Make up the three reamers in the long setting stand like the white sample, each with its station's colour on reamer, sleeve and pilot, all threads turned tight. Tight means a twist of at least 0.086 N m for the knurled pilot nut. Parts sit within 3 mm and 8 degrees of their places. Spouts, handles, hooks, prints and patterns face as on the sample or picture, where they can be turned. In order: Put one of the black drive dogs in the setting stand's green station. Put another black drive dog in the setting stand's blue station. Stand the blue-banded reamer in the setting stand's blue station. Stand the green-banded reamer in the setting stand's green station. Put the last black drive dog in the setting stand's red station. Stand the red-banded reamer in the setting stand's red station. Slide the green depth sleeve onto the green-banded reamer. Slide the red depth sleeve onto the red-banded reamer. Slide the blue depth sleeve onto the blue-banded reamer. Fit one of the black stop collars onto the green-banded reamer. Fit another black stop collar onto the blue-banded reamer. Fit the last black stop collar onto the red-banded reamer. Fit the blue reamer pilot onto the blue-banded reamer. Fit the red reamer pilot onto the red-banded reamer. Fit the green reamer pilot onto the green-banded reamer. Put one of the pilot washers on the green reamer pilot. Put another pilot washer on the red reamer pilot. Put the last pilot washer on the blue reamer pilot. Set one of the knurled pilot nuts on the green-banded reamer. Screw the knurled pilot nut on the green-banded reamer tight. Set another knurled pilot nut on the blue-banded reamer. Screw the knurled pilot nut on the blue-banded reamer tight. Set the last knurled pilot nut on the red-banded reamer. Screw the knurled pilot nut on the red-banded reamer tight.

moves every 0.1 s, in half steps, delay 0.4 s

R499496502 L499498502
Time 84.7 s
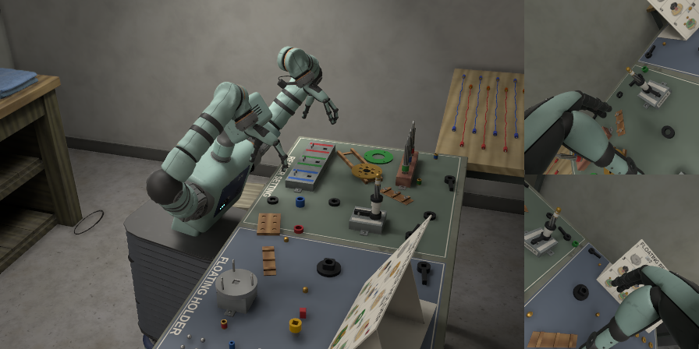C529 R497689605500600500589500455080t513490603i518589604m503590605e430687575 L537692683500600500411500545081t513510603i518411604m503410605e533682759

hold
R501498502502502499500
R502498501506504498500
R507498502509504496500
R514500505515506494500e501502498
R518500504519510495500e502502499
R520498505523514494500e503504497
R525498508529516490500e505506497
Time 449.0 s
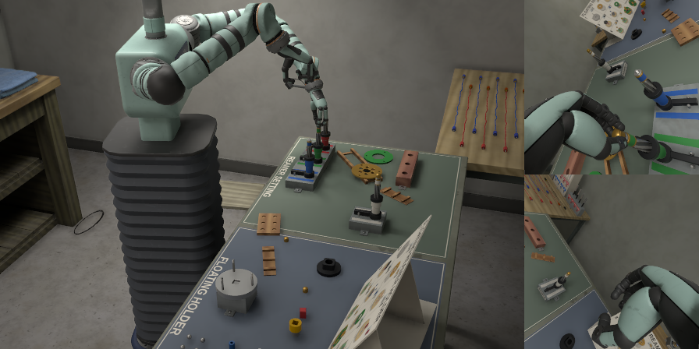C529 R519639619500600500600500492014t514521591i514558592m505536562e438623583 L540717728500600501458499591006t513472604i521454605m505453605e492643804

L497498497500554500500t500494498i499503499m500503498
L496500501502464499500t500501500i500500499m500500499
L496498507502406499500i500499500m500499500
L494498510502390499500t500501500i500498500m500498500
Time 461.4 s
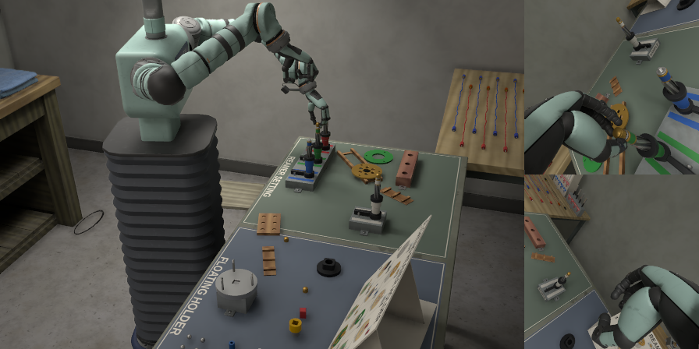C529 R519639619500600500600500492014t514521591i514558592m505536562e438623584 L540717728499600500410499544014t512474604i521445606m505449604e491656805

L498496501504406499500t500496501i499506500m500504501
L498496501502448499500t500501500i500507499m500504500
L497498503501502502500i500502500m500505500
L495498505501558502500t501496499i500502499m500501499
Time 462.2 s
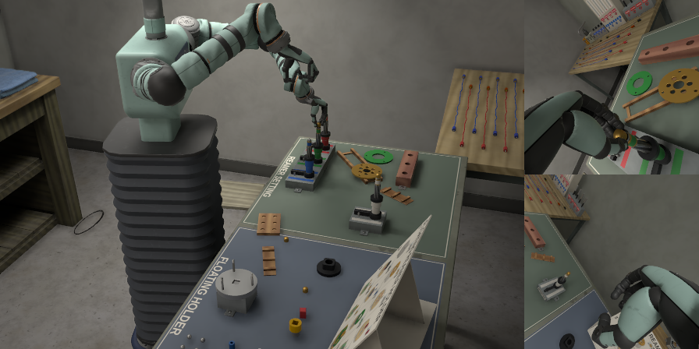C529 R519639618500600500600500492014t514521591i514558592m505536562e438623584 L540716728500600500417500444010t512475605i520452606m505453605e497657788

L498498501498610501500t501487496
L499498502498604501500
L499498502498600501500
L501496502498596499500
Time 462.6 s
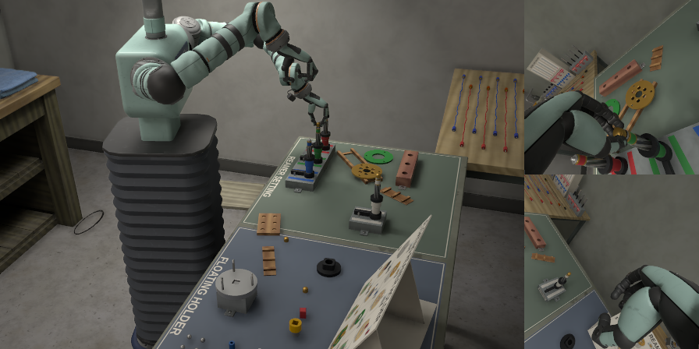C529 R519638619500600500600500492014t514521591i514558592m505536562e438623583 L540717729499600501402499521006t513470604i521450606m506452605e491658804

L503496503498596499500
L501496502498602501500
L498496501498608501500
L498496499498610501500
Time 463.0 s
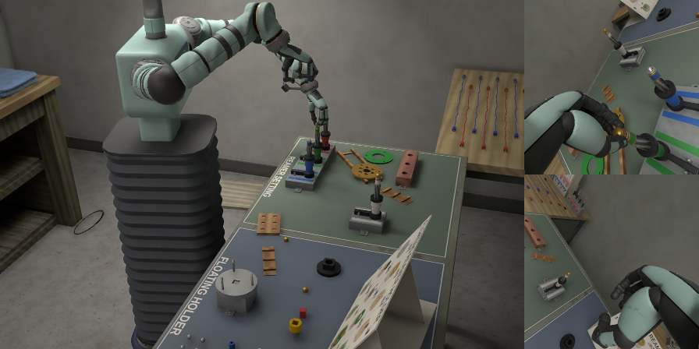C529 R519639619500600500600500492014t514521591i514558592m505536562e438623583 L540717728499600501438498578006t513470604i521451606m506453604e489655808

L498496499500608500500t500488496i498508497m499504498
L498496499500544500500t500495498i499504499m500502499
L498496499502456499500t500501500i500499500m500499500e488492540
L495496505502404499500
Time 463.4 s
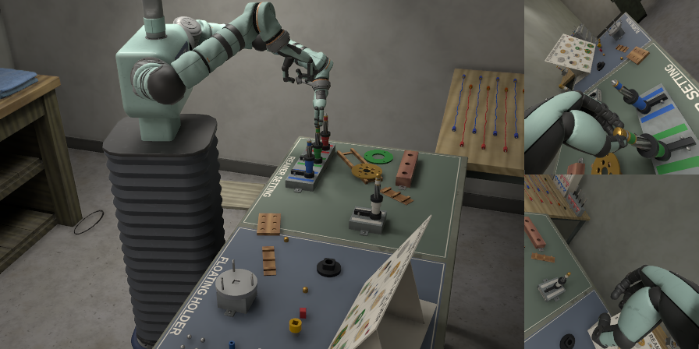C529 R519639619500600500600500492014t514521591i514558592m505536562e438623584 L540717729500600500509500600006t513470605i521451606m506453604e492662800

L494496510499390498500t501501500i500498500m500498500
L496498507499392498500t501502500i500498500m500498500
L499498502500398500500t501504500i500496500m500496500
L499498498500404500500t500504500i500495500m500494500
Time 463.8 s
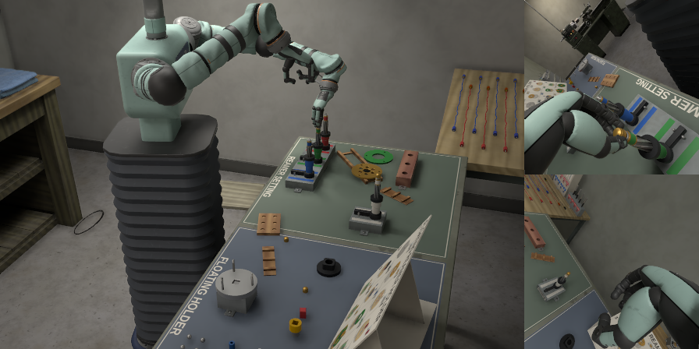C529 R519639618500600500600500492014t514521591i514558592m505536562e437623583 L540717728500600501527499596009t512472605i521450606m506451605e492662798

L497498495498408501500i499497500e499490504
L497496497498406499500m500497501
L500496500499398498500
L501494502499392498500
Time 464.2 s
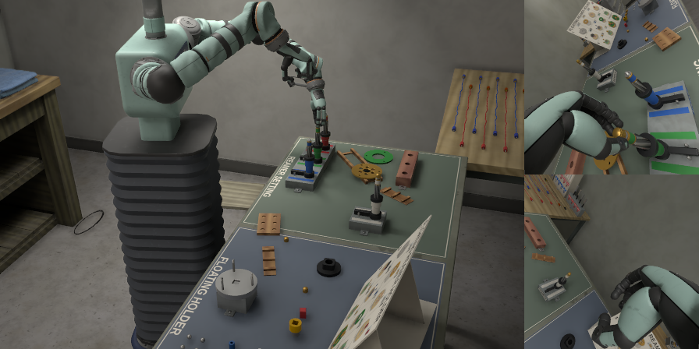C529 R519638620500600500600500492014t514521591i514558592m505536562e438623584 L540717729499600501450498587015t513475605i521447606m506448605e490653807

L499494502499390498500
L499496502501388498500t500496500i500505500m500503500
L498498501502388499500t500494500i500507500m500506500
L498496499502396499500i500507500
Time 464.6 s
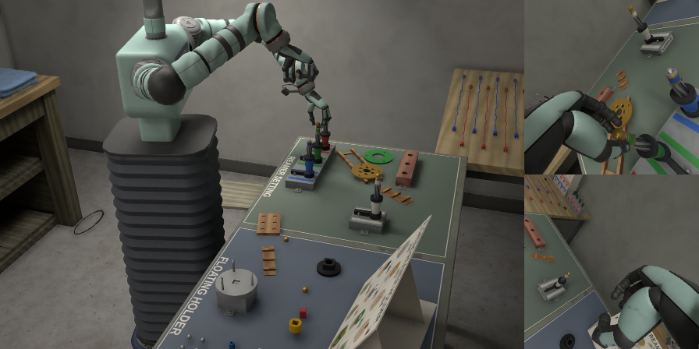C529 R519639619500600500600500492014t514521591i514558592m505536562e438623583 L540717728499600500409499540020t513477605i520444606m506444605e490655805

L498496501504434501500t500495500i500508499m500506500
L497496503502484501500t500500499i500503499m500506500
L497498505500542500500m500506500
L495500505500588500500t501495499i499504499m500502499
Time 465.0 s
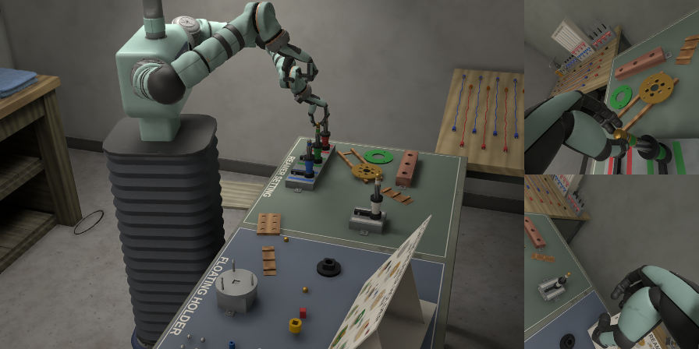C529 R519639619500600500600500492014t514521591i514558592m505536562e438623584 L540717729500600498409499459014t513474605i520448606m506447606e496657790

L495498505500608500500t501488497i499506498m500501498e474512581
L497498505500612500500t501483495i498508497m499503497
L499498502500612500500t500483495i498509497m499505497
L500498500498612501500i498510497
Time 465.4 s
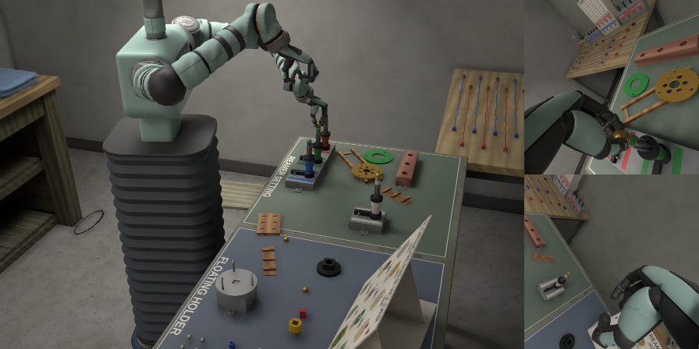C529 R519639619500600500600500492014t514521591i514558592m505536562e438623584 L540717728500600500411500454009t513474605i520452606m506454606e496658791

L500498500498606501500
L499496502498600501500t501486495i498511496
L499496502498598501500
L502496501498596499500
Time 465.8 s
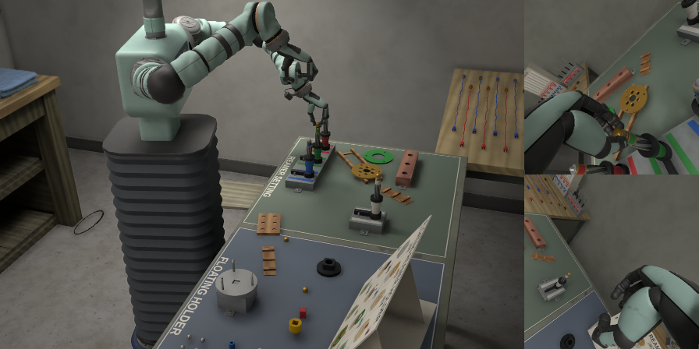C529 R519638619500600500600500492014t514521591i514558592m505536562e438623583 L540717729500600501406499535006t512471604i520451606m505453605e490657806

L502496501498598499500
L498496501498606501500
L498496499498610501500t504486495
L498496499498610501500
